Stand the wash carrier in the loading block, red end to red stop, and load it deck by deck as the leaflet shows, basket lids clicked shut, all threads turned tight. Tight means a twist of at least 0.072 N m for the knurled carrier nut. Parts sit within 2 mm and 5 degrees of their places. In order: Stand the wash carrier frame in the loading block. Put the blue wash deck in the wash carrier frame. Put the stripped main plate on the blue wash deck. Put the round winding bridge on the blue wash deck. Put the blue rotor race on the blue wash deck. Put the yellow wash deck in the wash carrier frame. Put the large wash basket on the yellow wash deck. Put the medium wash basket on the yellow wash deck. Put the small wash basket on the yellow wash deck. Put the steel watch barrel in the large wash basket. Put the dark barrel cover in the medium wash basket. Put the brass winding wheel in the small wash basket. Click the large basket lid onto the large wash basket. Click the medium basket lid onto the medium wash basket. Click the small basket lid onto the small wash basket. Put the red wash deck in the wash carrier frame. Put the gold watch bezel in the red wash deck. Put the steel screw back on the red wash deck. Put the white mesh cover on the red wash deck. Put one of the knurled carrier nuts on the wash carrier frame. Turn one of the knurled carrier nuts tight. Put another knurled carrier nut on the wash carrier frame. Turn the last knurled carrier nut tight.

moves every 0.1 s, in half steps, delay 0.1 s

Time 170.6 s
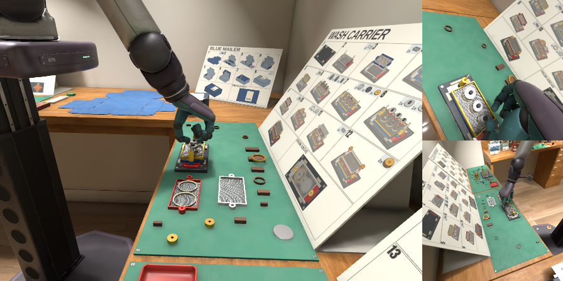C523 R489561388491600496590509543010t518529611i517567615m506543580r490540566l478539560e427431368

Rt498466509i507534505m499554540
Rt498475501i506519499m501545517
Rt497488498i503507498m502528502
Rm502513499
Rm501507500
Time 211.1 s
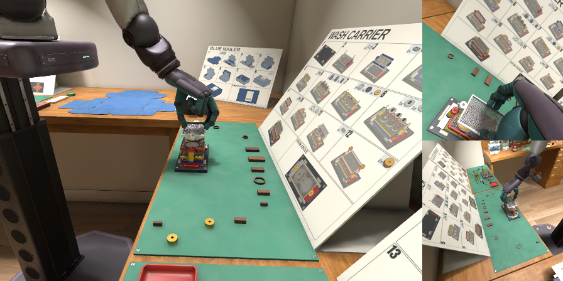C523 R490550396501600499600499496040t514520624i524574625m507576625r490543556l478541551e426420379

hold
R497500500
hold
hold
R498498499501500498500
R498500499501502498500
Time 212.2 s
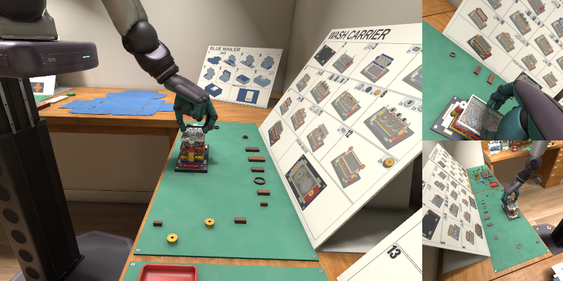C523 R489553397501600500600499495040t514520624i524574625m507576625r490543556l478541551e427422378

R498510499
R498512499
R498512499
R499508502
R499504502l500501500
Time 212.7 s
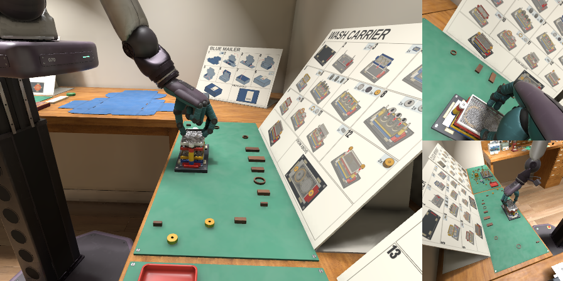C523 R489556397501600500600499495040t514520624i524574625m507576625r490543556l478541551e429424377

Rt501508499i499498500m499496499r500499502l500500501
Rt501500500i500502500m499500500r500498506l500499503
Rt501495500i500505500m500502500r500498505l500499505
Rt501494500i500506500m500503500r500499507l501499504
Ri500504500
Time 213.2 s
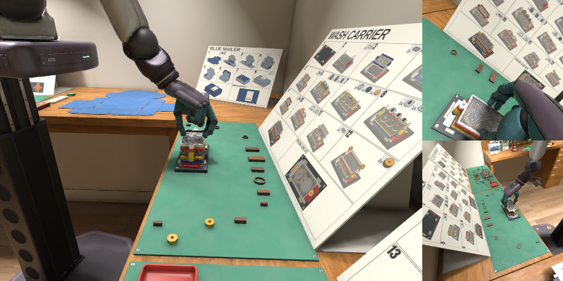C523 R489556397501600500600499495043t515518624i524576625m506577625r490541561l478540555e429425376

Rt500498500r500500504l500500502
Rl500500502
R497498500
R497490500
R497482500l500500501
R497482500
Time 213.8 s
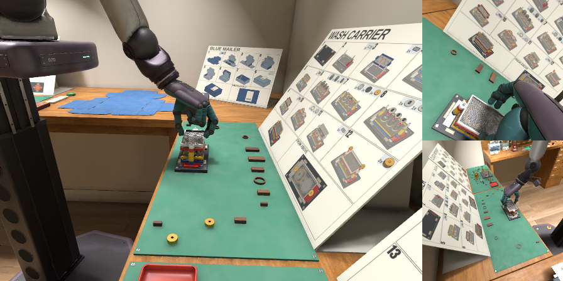C523 R489556397501600500600499495049t515515624i524579625m506579625r490541566l478540558e429424377

hold
Rl501499501
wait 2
Rt500499501i500501501m500499500
Rt500494501i498508502m499490497
Rt500484501i495517501m499472479
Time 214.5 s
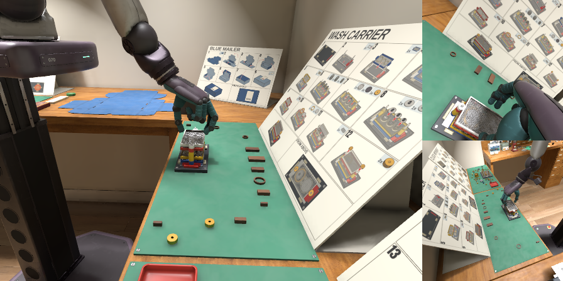C523 R489554397501600500600499495050t515514624i524579625m506579625r490541566l479539559e428422378

Rt500478499i494521499m500466459
Rt500479498i494518497m500478460
Ri498510497m500492474
Ri497504498m501498490
Rm501499493
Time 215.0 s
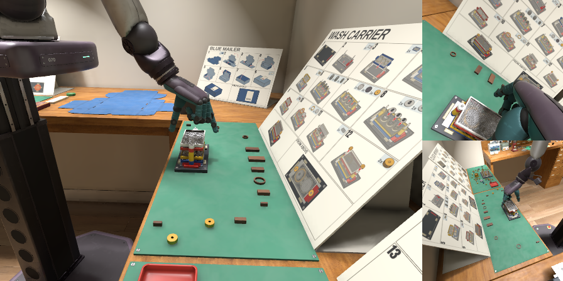C523 R489554397501600500600499495070t515489623i517604624m506545581r490541566l479539559e428422378

Ri499503499
hold
hold
hold
hold
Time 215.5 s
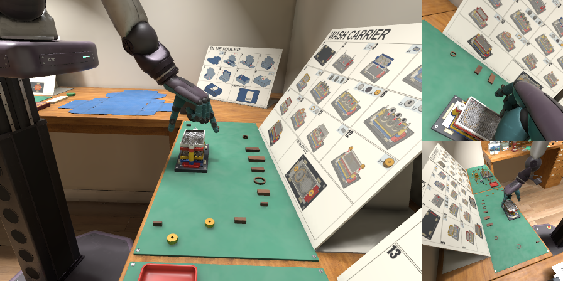C523 R489554397501600500600499495072t515488623i516606624m507544574r490541566l479539559e428422378

R498492499t500515501i499489501
R499488494t500517500
R500486484t500515498i500487501
R503490471501502498500t500510492i500487490
R507496457t501512484i501487486
R508500445500502500500i501489483
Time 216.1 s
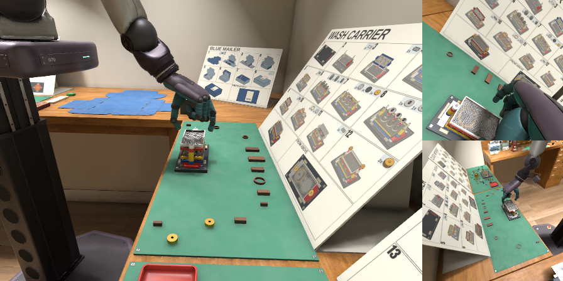C523 R490552394502600500600498495041t515508619i515585621m507544574r490541566l479539559e426421377

R510506433500504500500t501511489i502491490
R510508426t500511496i501490496
R512512418500504500500t501508499i501490500
R513512416500504500500t501508500i500495500
R513514413500504500500i501495500
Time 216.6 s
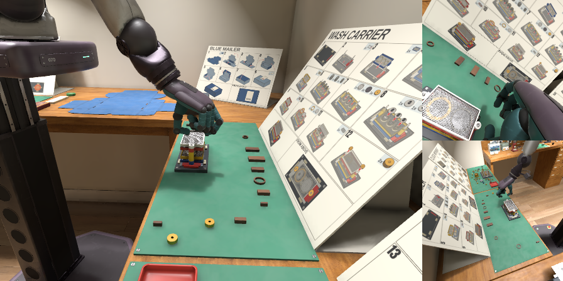C523 R492554379501600500600499492017t517524607i517569608m507544574r490541566l479539559e422425369

R513516413500504500500t499497500i500498499m500500499
R512518415500504500500t499497500i500498500m499500500
R512520415500504500500t500501500i500499500
R513522416500506500500
R513524416t500502499i500497499
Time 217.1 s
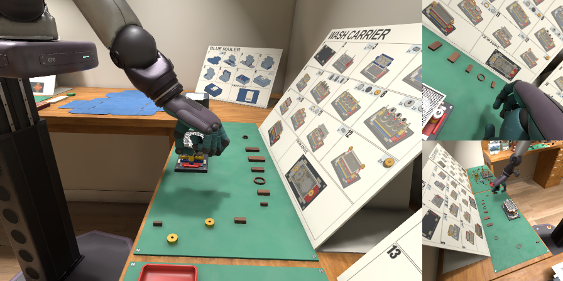C523 R495558360501600501599499489014t517526607i517567608m506544574r490541566l479539559e418432360

R512526418500504500500t501504498i501495498m501500497r500500498l500500498
R513530420500504500500t500501500i499500500m501500500r500499500l500499500
R512532425500504500500i500501501l500500501
R511534429498504499500t500499501m500500502r500500501l500500501
R509534438497504500500i500501500
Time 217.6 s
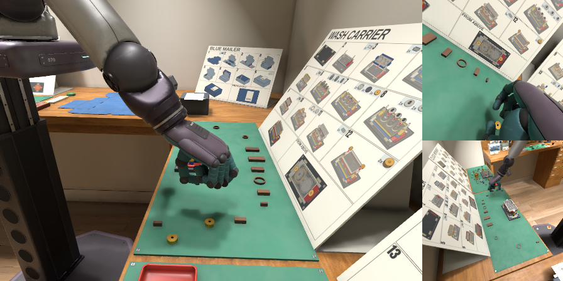C523 R498564343500600501599500486011t517529606i517565608m507543574r490540566l479539559e415443352

R507534449
R506534461
R503532474500502500500
R501526486
R499520494
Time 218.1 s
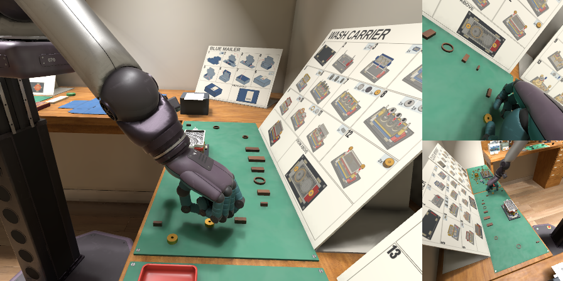C523 R500572333500600500599500485011t517528607i518566608m506543574r490540566l478539559e416453348

hold
R499504502
R499500502
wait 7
R499504504
R499510504
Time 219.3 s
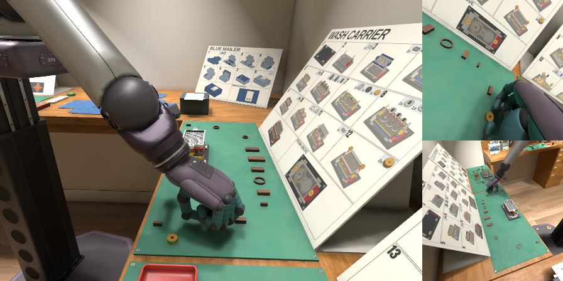C523 R500574333500600500599500484011t517528607i518566608m506543574r490540566l478539559e416455347

R499516504
R499516502
R499510502
R499504502
hold
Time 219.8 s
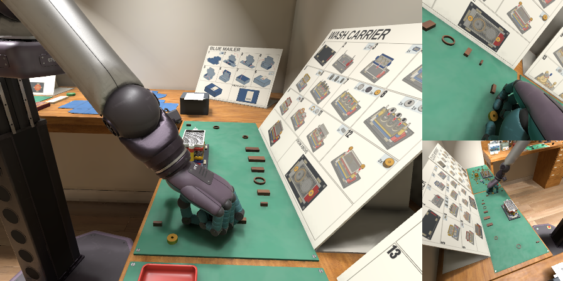C523 R500577333500600500599500484011t517528606i518566607m506543574r490540566l478539559e416458347

Rt500505500i500496501
hold
Ri500496501
Ri500495500
hold
Rt500497500i500499500
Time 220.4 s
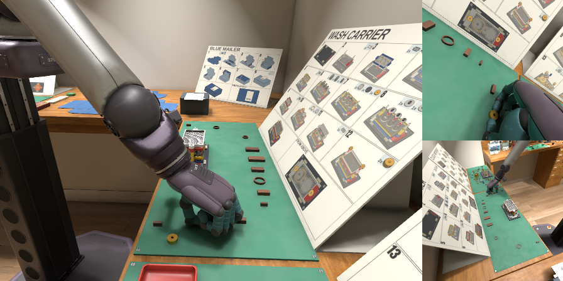C523 R500577333500600500599500484005t517533607i518562608m506543574r490540566l478539559e416458347

Rt500500499i500499499m500500499r500500499l500500499
Rt501502498i501498498m500500497r500500497l501500497
Rt501504498i501496498
Rm500500497r500500497
R497496503i500496500m500500497r500500497l501500498
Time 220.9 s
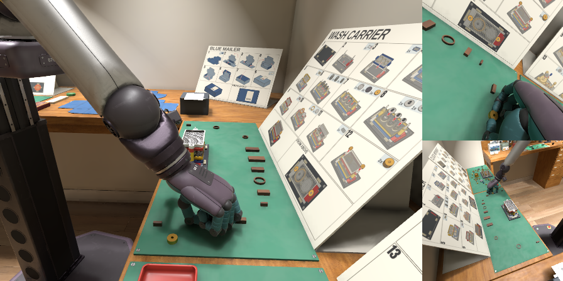C523 R500577333500600500599500484004t518533605i519560607m506544572r490540564l479539557e416458347

R497490503m500500497l500500498
R499482502m500500497r500500497l500500498
R497474500i501496498m500500497r500500497l500501498
R497474500
Rt499502500m500500497r500501498l500501498
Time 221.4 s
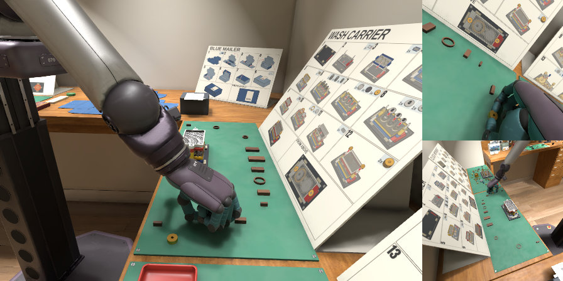C523 R500575333500600500599500484003t518533606i518560608m507544567r490540560l479539554e416456347

R499492502
hold
Rt500502499m500501499r499502499l500501499
hold
R499496502
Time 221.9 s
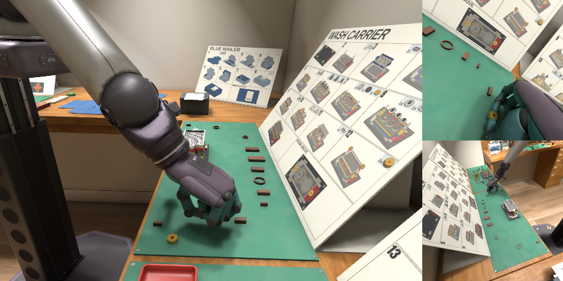C523 R500573333500600500599500484004t517533606i518560607m507544564r490541558l478541552e416454347

R499486507
R497472516
R493458541
R487450567
R485448598500498500500
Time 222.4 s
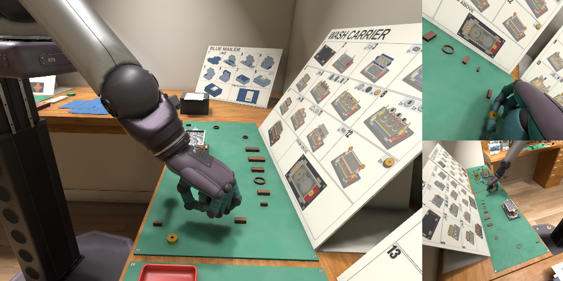C523 R500569336500600500599500484004t518533606i518560607m507545564r490542557l478541552e416450349

R482450619
R479454632
R478460636499498502500
R479468642e538436577
R479474642e539444580
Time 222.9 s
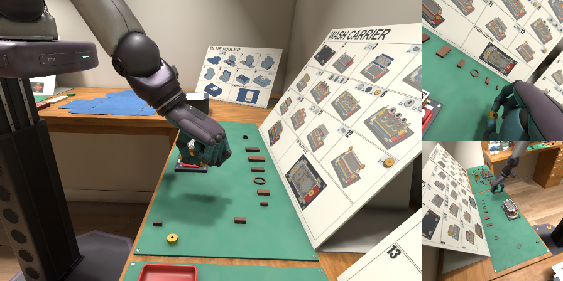C523 R496559360500600500599500485004t518533606i518560607m507545564r490542557l478541552e421433361

R476478642500498500500e540452581
R477482641e542458588
R478486639500498500500e544466589
R479494635
R479500619499498502500
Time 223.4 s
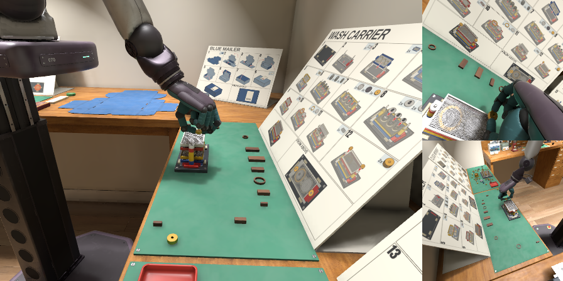C523 R492555390501600500599499486004t518533606i518560607m507545564r490542557l478541552e430423379

R482508599
R487516567500498500500
R491522537
R495518516
hold
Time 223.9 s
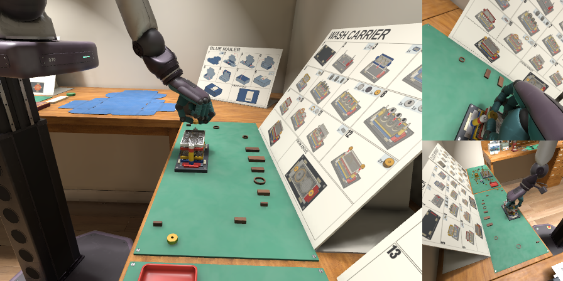C523 R490557409500600499599500487004t518533606i518560607m507545564r490542557l478541552e437423391

hold
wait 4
R497500497
R498500496
hold
hold
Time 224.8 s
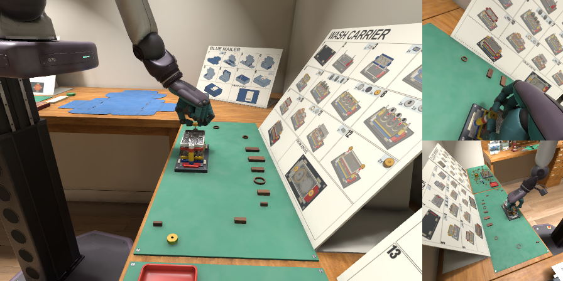C523 R489558410500600500599500487004t518533606i518560607m507545564r490542557l478541552e439424390

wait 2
R497500497
R497502497
R498506499
R497508500
R497508500
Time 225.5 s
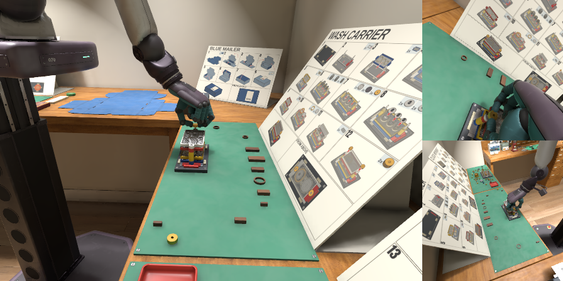C523 R489559409500600500599500488004t518533606i518560607m507545564r490542557l478541552e439425390

hold
Ri500497499
Rt500501500i500499500
R498500499t500499500i500501500
Rt500496502i500503500
Rt500496500i500504499
Ri500503500
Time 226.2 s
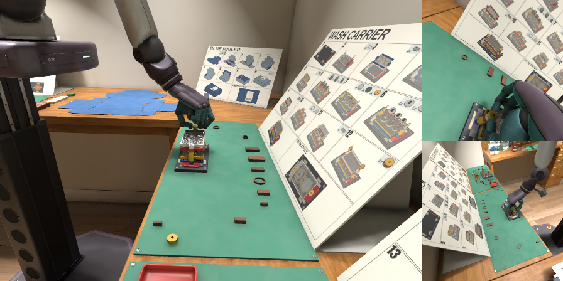C523 R489560409500600500599500488006t518531607i518561608m507545564r490542557l478541552e439426389

Rt500499499i500503500m500499503r500500502l500499502
Rm500500506l501498503
Ri499501500m500499507r500498506l501497504
R497494500m500500506l501499505
R498492499m500500504r500500504
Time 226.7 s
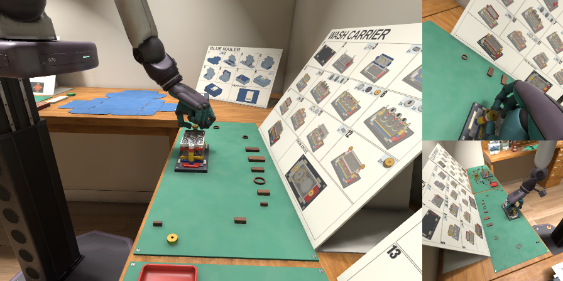C523 R489560409500600500599500488011t518528607i518565607m507544569r490542560l479539555e440426389

R498492499m500500503r500500502l500500503
Rr500500502
hold
hold
Rt500505500i501495501r500500501
hold
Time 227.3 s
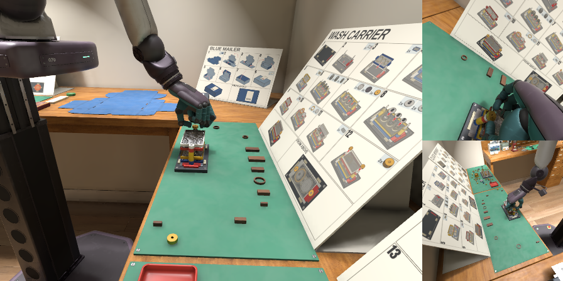C523 R489559409500600500599500488010t518529607i518565607m507543574r490541565l478539559e439425390

hold
Rt500499500i500494500
Rt500497499i500499499
Rt500500498i500497498m500500499r500500499
R497498500t501504498i501497498m500500497r500500497l501501498
Rt500504499
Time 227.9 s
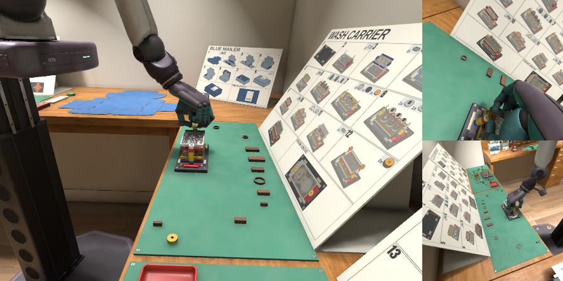C523 R490559409500600500599500488006t518530606i518559608m507543574r490541566l479539559e439425390

Ri501496498m500500497r500500497l501501497
Rt500503499i501495498m500500497r500500497
Rm500500497l500500498
Rm500500497r500500497l500500498
Rm500500497l500500498
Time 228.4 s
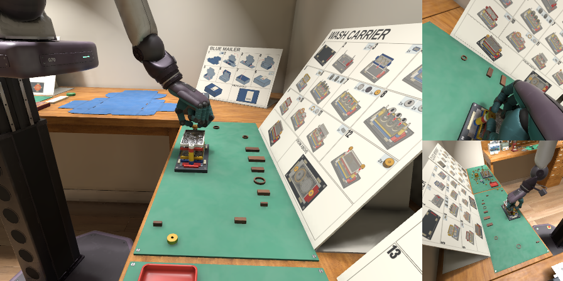C523 R489559409500600500599500487003t518533606i519559608m507544569r490541561l479540556e439425390

hold
Rm500501498r500501498l500501498
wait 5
Ri500499499m500500501r500500501l500500501
Rt500498500i500504500m500500502r500500502l500500502
Rt499498500i501505500m500500503r500499503
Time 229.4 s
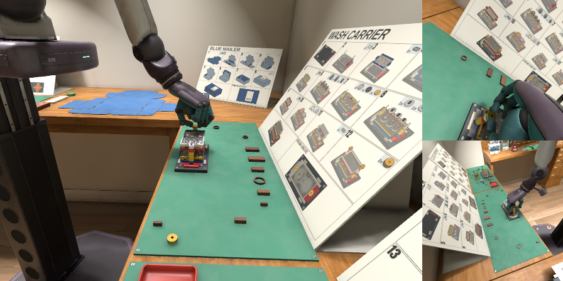C523 R489559409500600500599500488004t518533606i519559608m507545565r490541558l478541552e439425390

Rt496498500i505503500m500500503l501499502
Rt492500500i508499500m500500503r500500502l501499502
Rt490502500i510496500r500500502
Rt492503500i506496500m500500502
Rt497504500i501495500r500500502l500500501
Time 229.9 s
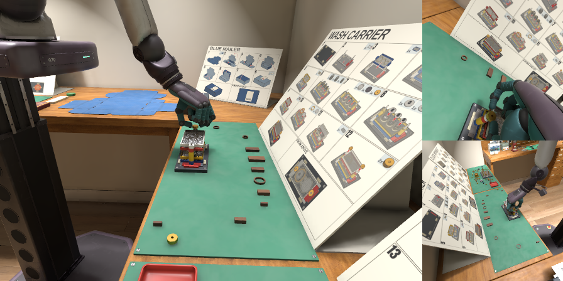C523 R489559409500600500599500488006t510532606i527562608m507544570r490541562l479540556e439425390

Rt503506499i497494498
Rt505507499i495493498m500500501l500500501
Rt505505499
Rt505503499
Rt505503498i496496497
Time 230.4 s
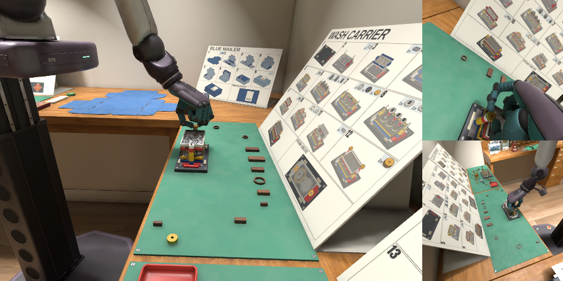C523 R489559409500600500599500488000t509536607i527557609m507544571r490541564l479540557e439425390

R498502499502500501500t506503498m500500501r500500501
Rt506503498i495496497l500500501
R497500500t507504498
Rt507504497i496495497
Ri497495497
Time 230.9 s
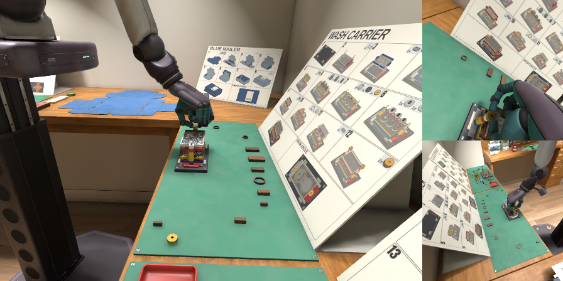C523 R489559409500600500599500488002t514534607i522559609m507544572r490541564l478540558e439425390

Rt505504498
Rt502499500i498501500
Rt502498500i499504500
Rt502497500i500505500
Rt498498499i503503499
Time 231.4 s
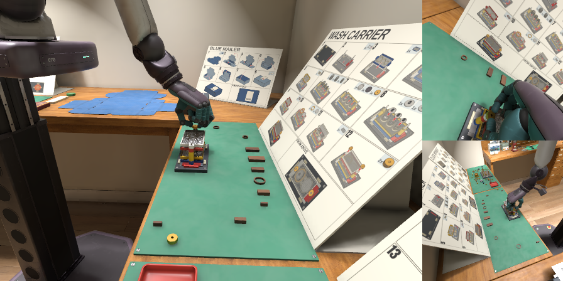C523 R489559409500600500599500488005t518533606i518560609m507544572r490541565l478540558e439425390

Rt492500500i507500500
Rt488502500i510497500
Rt490502500i509496500
Rt495503500i504495500
Rt501505499i499494499
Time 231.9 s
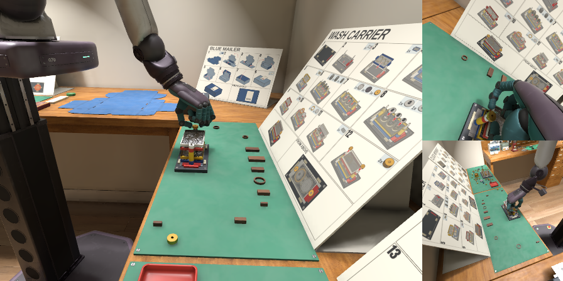C523 R489559410499600500599501488005t508532606i528561609m507544572r490541565l478540558e439425390

Rt505507499i496493498
Rt506506499i496494498
hold
Rt505503499i497496498
Rt505503498i496496497
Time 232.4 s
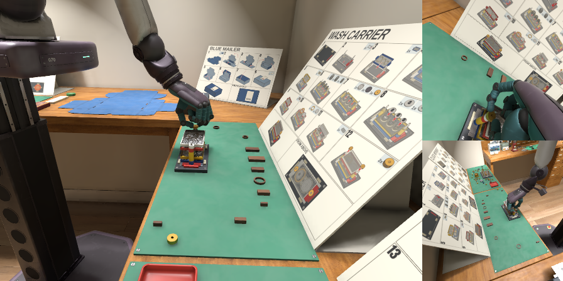C523 R489559409500600500599500488000t509536607i527556609m507544572r490541565l478540558e439424390

Rt506503498i495497497
Rt507503498i495497497
Rt507504498i495496498
Rt507504498
Ri498495498
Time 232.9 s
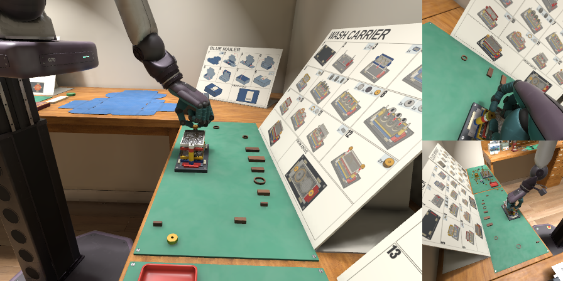C523 R489559409500600500599500488002t514534607i521559609m507544572r490541565l478540558e439424390

Rt503499499i498500499
R499502502t503499499i499502499
Rt502497499i499505499
Rt500498500i501504500
Rt495499500i505502500
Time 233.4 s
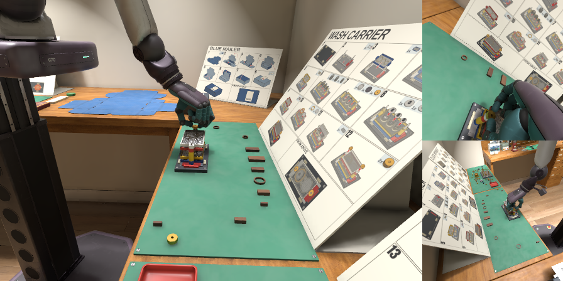C523 R489559409499600500599501488006t518532606i518561608m507544572r490541565l478540558e439425390

Rt490501500i509498500
Rt489502500i510496500
Rt493503500i506495500
Rt498505500i501494499
Rt503507499i497493498
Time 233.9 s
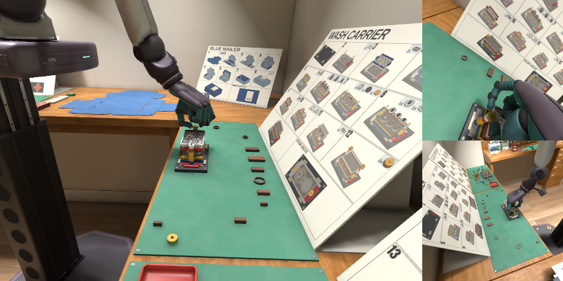C523 R489559410499600500599501488005t508533606i529560609m507544572r490541565l478540558e439425390

Rt505507499i496493498
Rt505504499
Ri496496499
Rt506503498i496496498
Rt506503498i495497498
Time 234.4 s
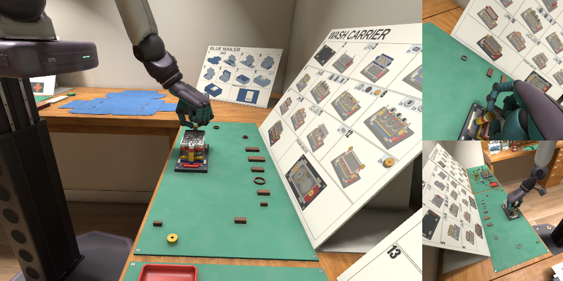C523 R489559409500600500599500487000t509536607i527556609m507544572r490541565l478540558e439425390

Rt507503497
Rt508504497i496497497
Ri496496497
Rt507504497
hold
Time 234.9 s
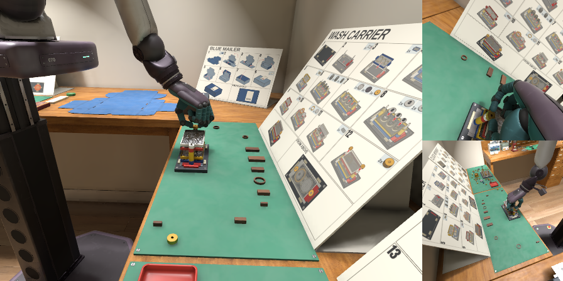C523 R489559409500600500599500487003t515534607i521560609m507544572r490541565l478540558e439425390

Rt503499499i499501500
Rt502497499i499504500
Rt501497500i500504500
Rt496498500i503503500
Rt491500500i508500500
